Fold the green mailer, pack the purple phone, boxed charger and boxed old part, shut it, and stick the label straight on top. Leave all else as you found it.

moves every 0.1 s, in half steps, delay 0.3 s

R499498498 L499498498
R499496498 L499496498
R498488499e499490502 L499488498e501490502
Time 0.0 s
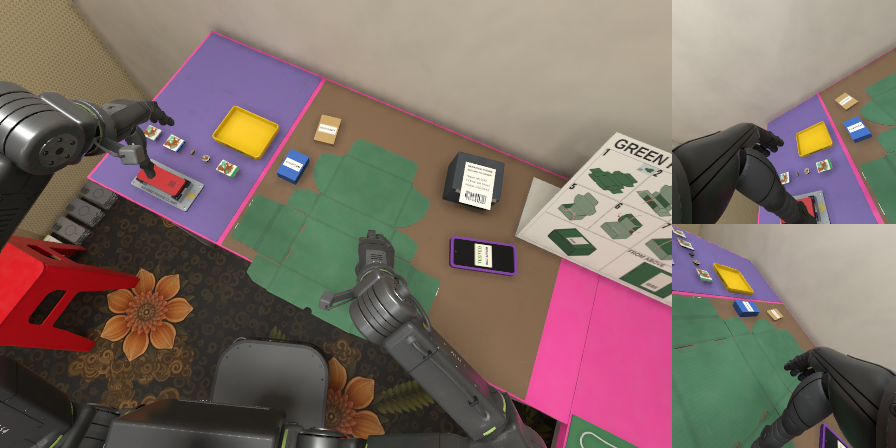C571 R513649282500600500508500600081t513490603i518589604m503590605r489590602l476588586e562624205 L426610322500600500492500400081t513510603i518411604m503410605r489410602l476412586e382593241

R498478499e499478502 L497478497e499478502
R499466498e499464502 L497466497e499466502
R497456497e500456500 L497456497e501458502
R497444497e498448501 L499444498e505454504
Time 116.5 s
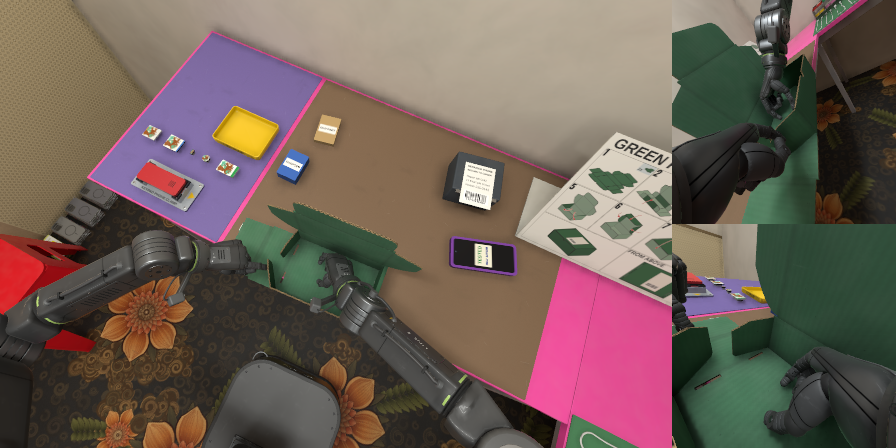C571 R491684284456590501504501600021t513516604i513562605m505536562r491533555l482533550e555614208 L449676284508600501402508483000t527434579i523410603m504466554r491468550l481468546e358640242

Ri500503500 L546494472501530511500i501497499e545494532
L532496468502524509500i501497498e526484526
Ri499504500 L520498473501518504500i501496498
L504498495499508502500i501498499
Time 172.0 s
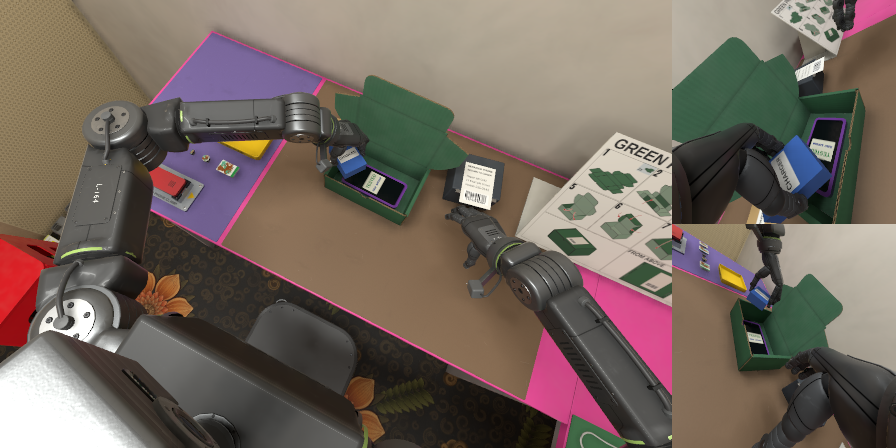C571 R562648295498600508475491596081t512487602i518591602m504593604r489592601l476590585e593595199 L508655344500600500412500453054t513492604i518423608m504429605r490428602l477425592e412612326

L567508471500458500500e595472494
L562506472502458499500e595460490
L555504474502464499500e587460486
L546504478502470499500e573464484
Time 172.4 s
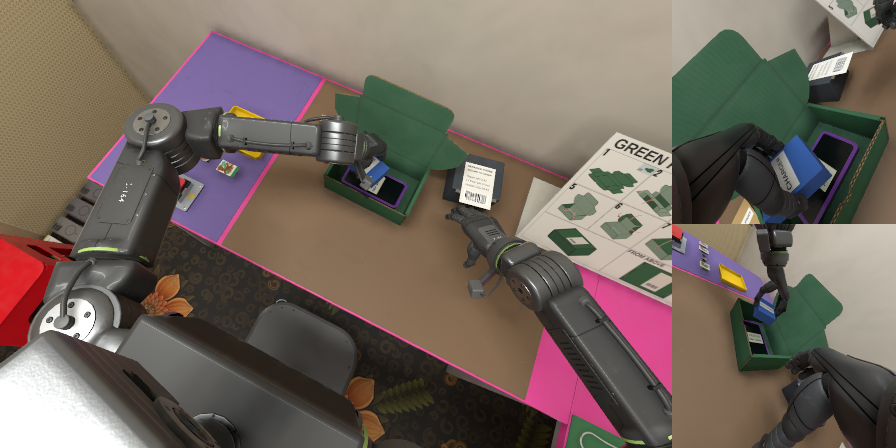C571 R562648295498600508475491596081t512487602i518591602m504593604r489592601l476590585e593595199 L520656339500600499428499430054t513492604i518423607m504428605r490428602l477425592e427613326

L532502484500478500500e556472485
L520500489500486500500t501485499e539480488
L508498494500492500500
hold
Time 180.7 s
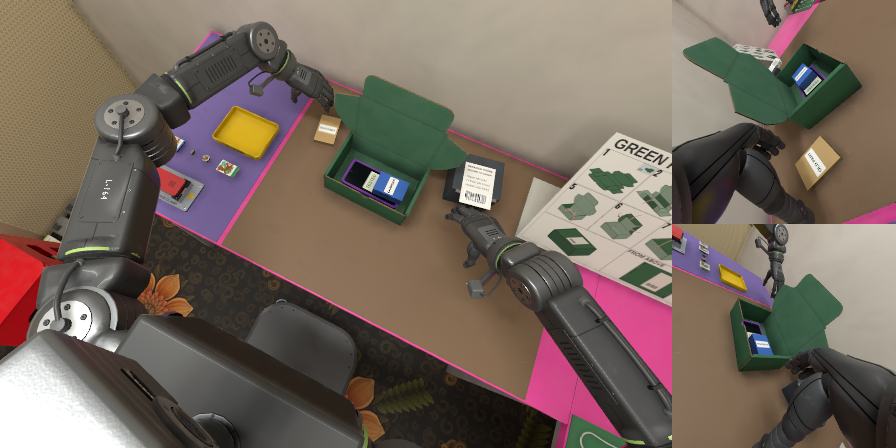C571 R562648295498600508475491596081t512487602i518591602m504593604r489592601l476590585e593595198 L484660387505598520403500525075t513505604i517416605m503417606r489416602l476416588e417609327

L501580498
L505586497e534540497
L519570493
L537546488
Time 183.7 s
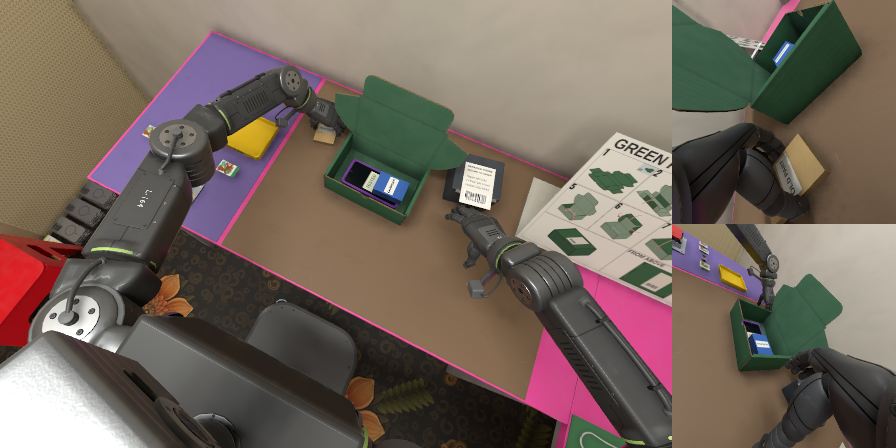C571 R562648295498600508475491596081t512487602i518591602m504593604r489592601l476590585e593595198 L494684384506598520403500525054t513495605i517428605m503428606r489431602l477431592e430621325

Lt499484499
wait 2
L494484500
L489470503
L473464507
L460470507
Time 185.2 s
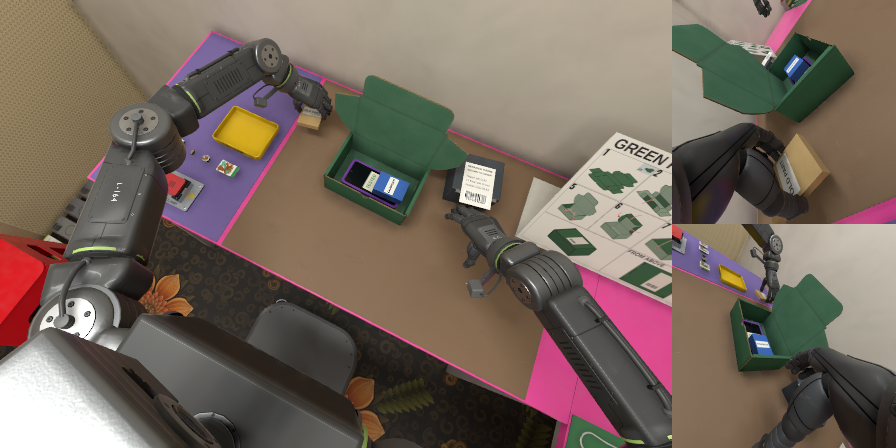C571 R562648295498600508475491596081t512487602i518591602m504593604r489592601l476590585e593595198 L484668388505598521403500524053t512494605i517429606m503428605r489432602l477432592e419613326

L475480478500456500500
L492490454500456500500
L504492437500456500500
L510494428499456498500
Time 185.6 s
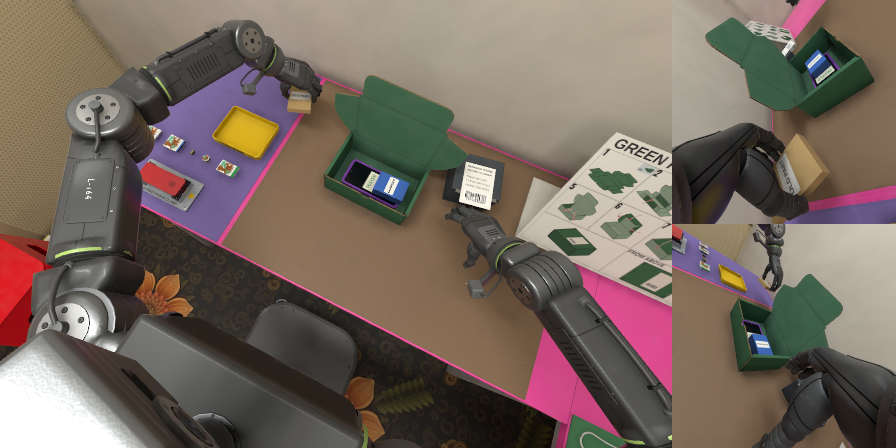C571 R562648295498600508475491596081t512487602i518591602m504593604r489592601l476590585e593595198 L477658390501598521400500507053t512494605i517429606m503428605r489432602l477432592e409605326

L513496427499456498500
L513496427498456499500
L512496429498456499500e497464495
L514496429498456499500e503472497
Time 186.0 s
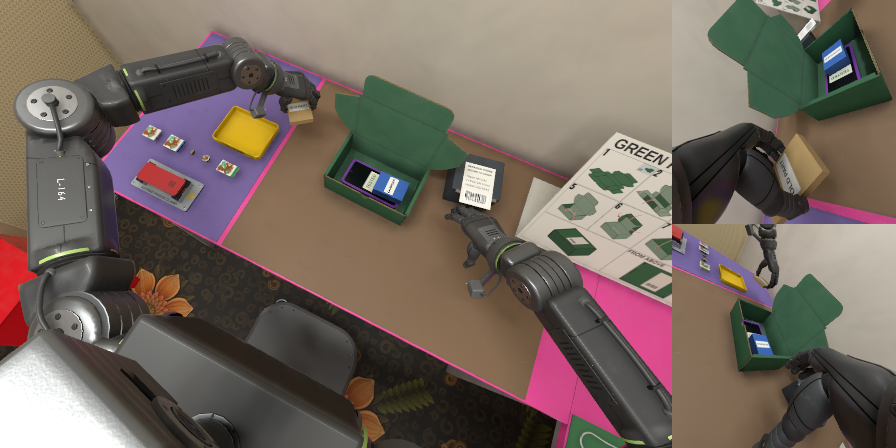C571 R562648295498600508475491596081t512487602i518591602m504593604r489592601l476590585e593595199 L476656380495598521402499478053t513494605i517429606m503428605r489433602l477432592e398598323

L526496431501454498500
L540498433501454498500
L568502438501456498500
L592504441500458500500
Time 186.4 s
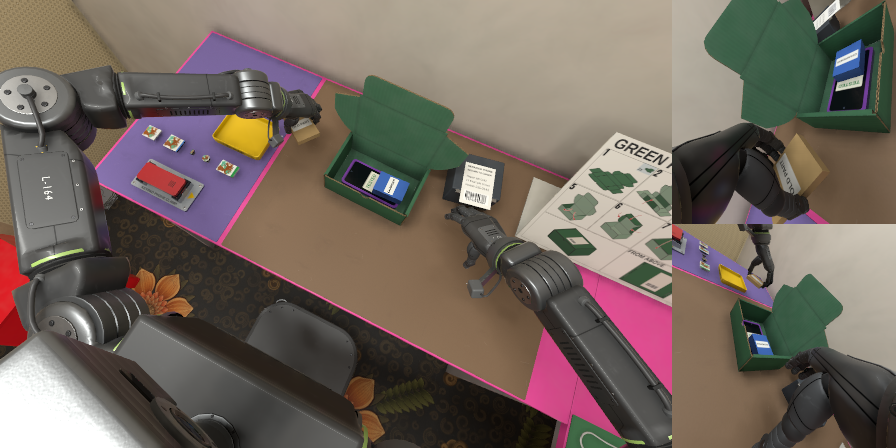C571 R562648295498600508475491596081t512487602i518591602m504593604r489592601l476590585e593595199 L479656365489598518414499449053t513494605i517429606m503428605r489433602l477432592e396591322

L607506446500458500500e636496520
L611508447498460499500e640500511
L601506452501466498500e631500500
L585504458500472500500e615498492
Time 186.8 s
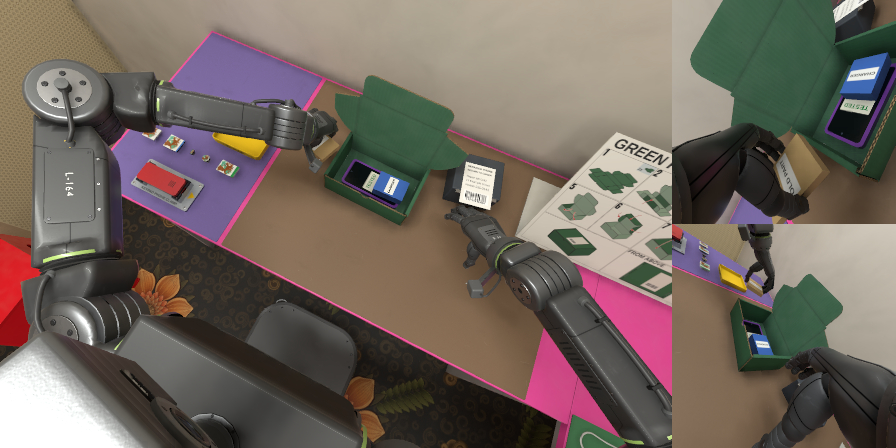C571 R562648295498600508475491596081t512487602i518591602m504593604r489592601l476590585e593595199 L490656356485598515429500430053t513494605i517429606m503428605r489433602l477432592e407590325

L559504469500480500500e587492488
L537502480501486498500e560490488
L517500490e531492492
hold
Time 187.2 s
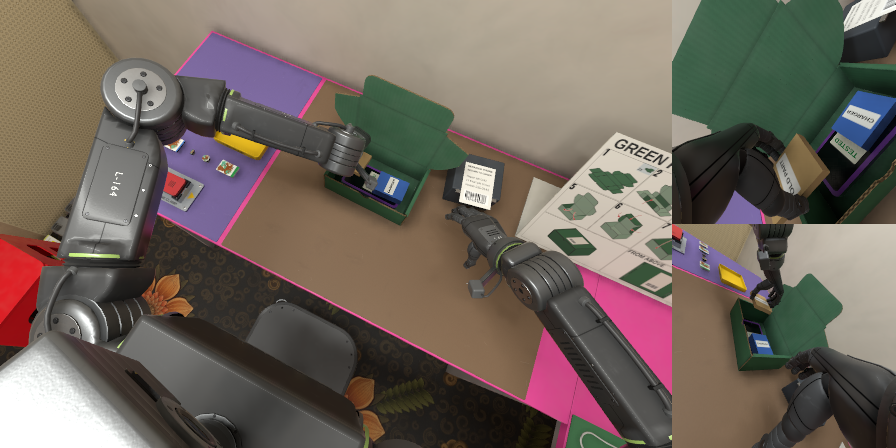C571 R562648295498600508475491596081t512487602i518591602m504593604r489592601l476590585e593595199 L510658346482598510448499414053t513494605i517429606m503428605r489432602l477432592e431590326

L498498499500500500500
hold
hold
hold
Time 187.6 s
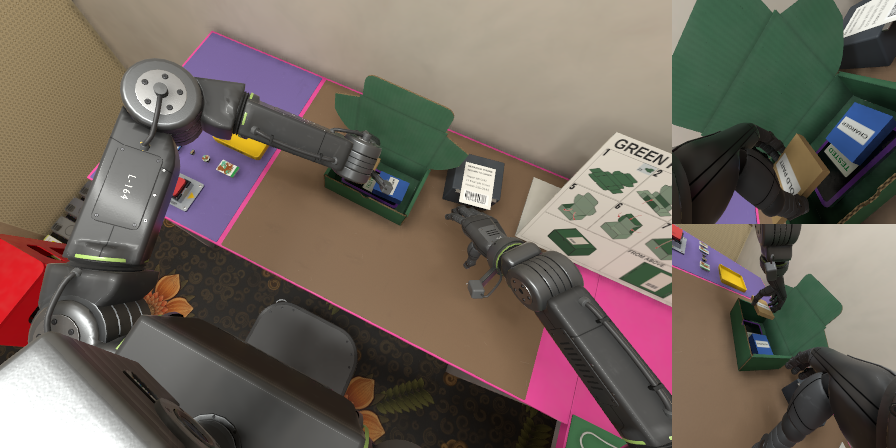C571 R562648295498600508475491596081t512487602i518591602m504593604r489592601l476590585e593595199 L514658345482598510452500412053t513494605i517429606m503428605r489432602l477432592e439588324

L502522507t501484499r500502500
L504548514
L508568517
L508572517
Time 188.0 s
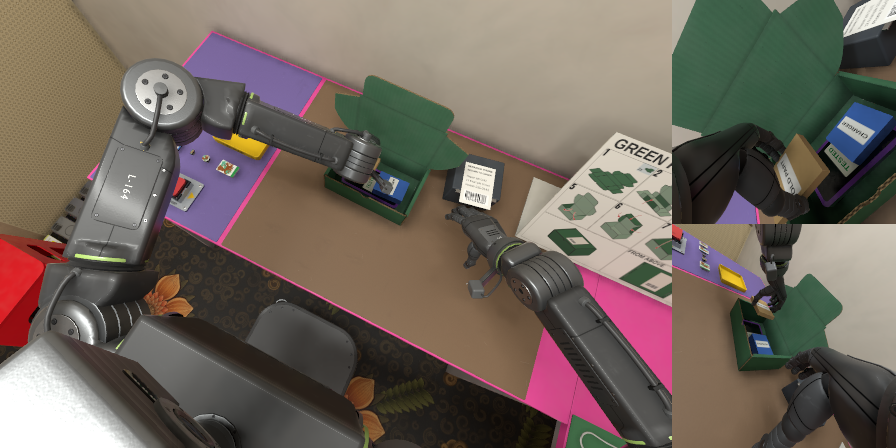C571 R562648295498600508475491596081t512487602i518591602m504593604r489592601l476590585e593595199 L514658345482598510452500412053t513494605i517429606m503428605r489434602l477432592e439588324

L505568512
L500560506e520534497
L499546504e513528498
L498532499e513520498
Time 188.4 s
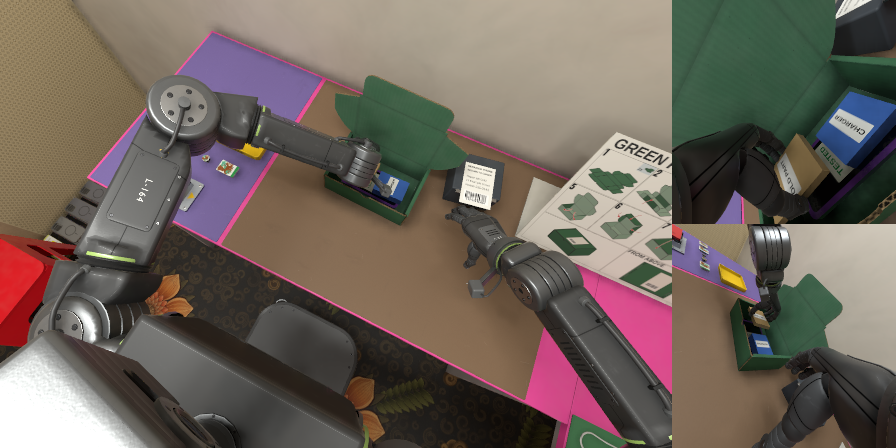C571 R562648295498600508475491596081t512487602i518591602m504593604r489592601l476590585e593595199 L516670348481598509452499412053t513494605i517428606m503428605r489435602l477432592e442595324

L498522499
L496516499
L496510499
hold
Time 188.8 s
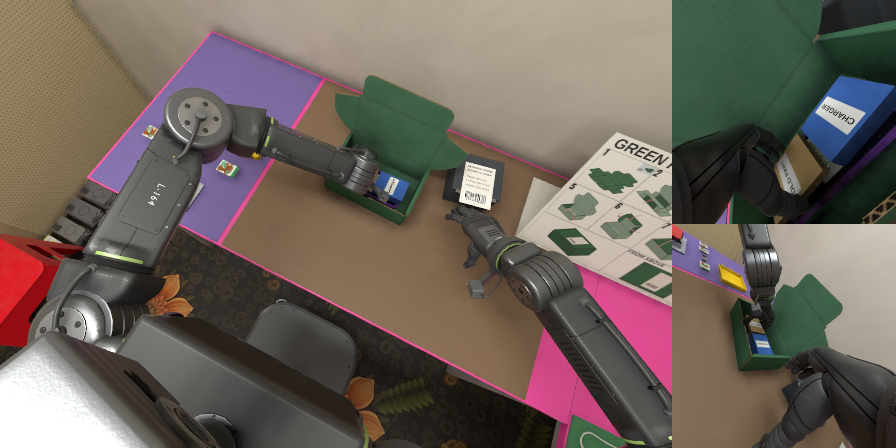C571 R562648295498600508475491596081t512487602i518591602m504593604r489592601l476590585e593595199 L516678349481598510452500412053t513494605i517428606m503428605r489435602l477432592e444601324

hold
hold
L498498499500500500500
hold
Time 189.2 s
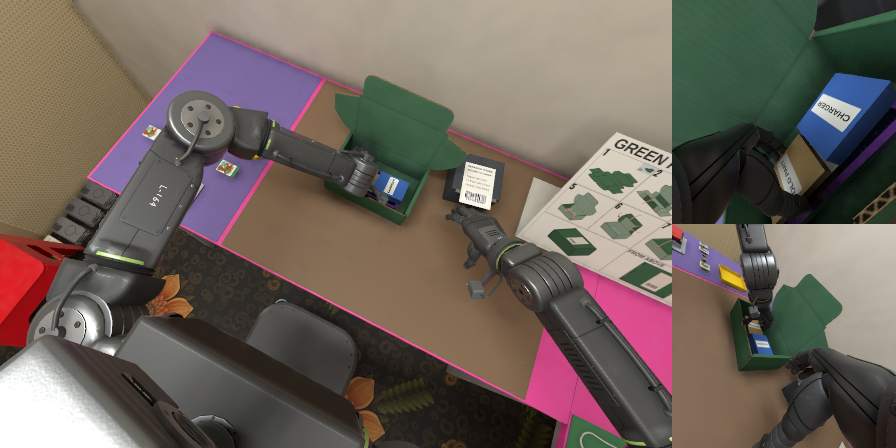C571 R562648294498600509475491596081t512487602i518591602m504593604r489592601l476590585e593595199 L516680349482598510452500412053t513494605i517429606m503428605r489435602l477432592e445602324

hold
hold
L498498499500500500500
hold
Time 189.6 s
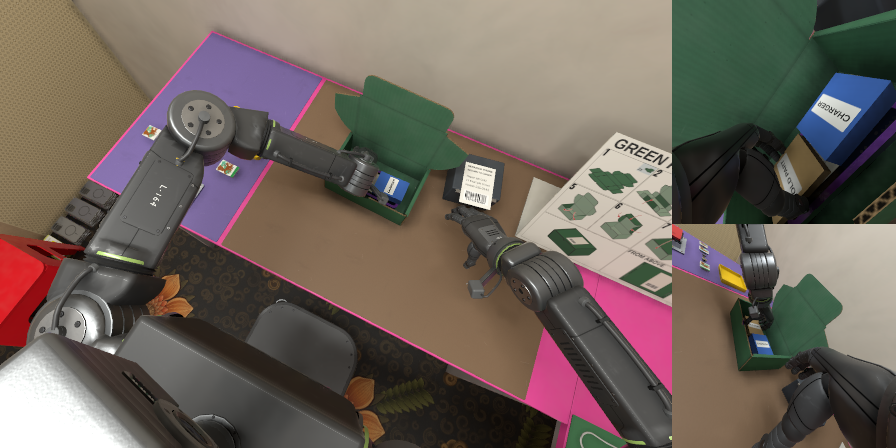C571 R562648295498600508475491596081t512487602i518591602m504593604r489592601l476590585e593595199 L516680349481598511452501412053t513494605i517429606m503428605r489436602l477432592e445602324

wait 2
Lt501489499i499507499m501503500
Lt500497500i500502500m500501500
Lt500501500i500499500m500499500r500499500l500499500
Lt500501500i500499500m500499500r500498500l500498500
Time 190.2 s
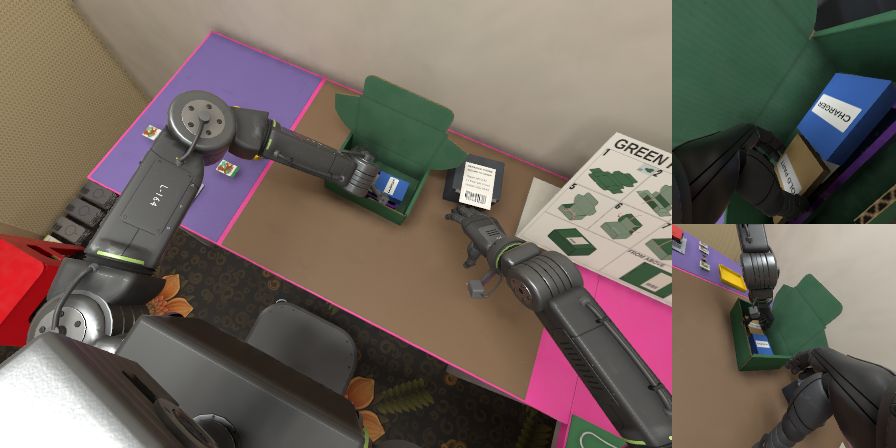C571 R562648295498600508475491596081t512487602i518591602m504593604r489592601l476590585e593595199 L516680349481598511452501412053t513494605i517429606m503428605r489436602l477432592e445602324

Lt500502500i500498500m500498500r500497500l500497500
Lt500502500i500498500m500497500r500496500l500497500
Lt500506500i500494500m500493500r500491500l500495500
Lt500506500i500494500m500493500r500486500l500491498
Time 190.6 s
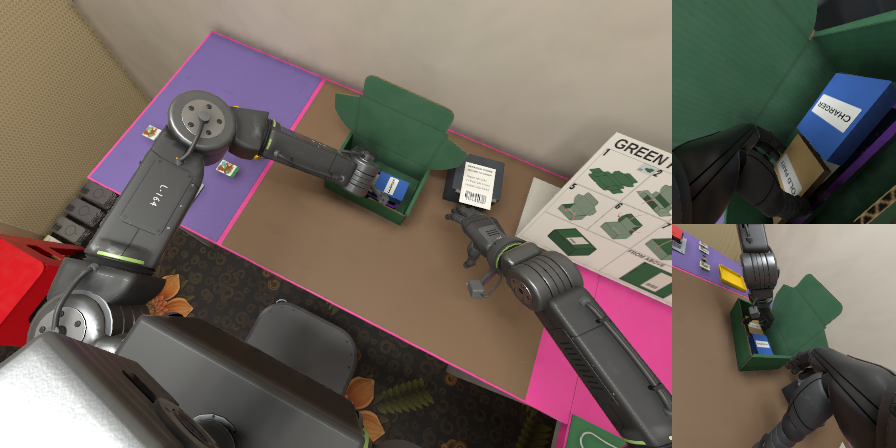C571 R562648295498600508475491596081t512487602i518591602m504593604r489592601l476590585e593595199 L516680349481598511452500412056t513496605i517427605m503427605r489435602l477431592e445602324

Li500495500r500488500
Ll500494498
Ll500496498
hold
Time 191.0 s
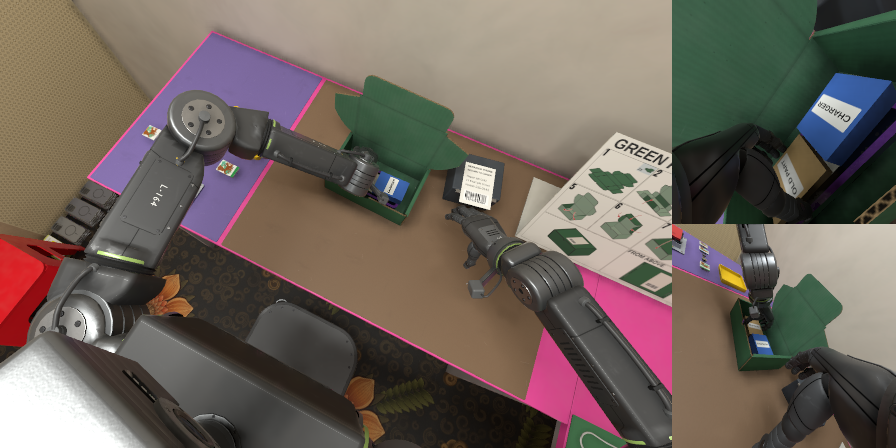C571 R562648295498600508475491596081t512487602i518591602m504593604r489592601l476590585e593595199 L516680349481598511452500412067t513501605i517422606m503421605r489426602l477425591e445602324

hold
hold
Rt501500500i500501500l500501499
Rt517511503i501506498m500503500r500501499
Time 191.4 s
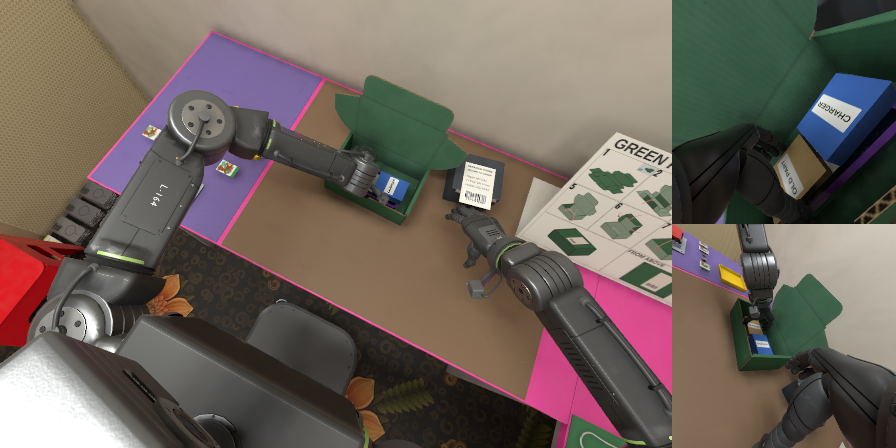C571 R562648295498600508475491596081t512487602i518591602m504593604r489592601l476590585e593595199 L516680349481598511452500412071t513503604i517419606m503419605r489419602l477420590e445602324

Rt543536498i502515492m500512498r499507497l499502498
Rt550562482i504522485m500523492r498514494l495508494
Rt530578465i504521484m500526488r497523487l493510492
Rt497568463m500523486r497522484l491512488
Rt483542476m500513490l494508492
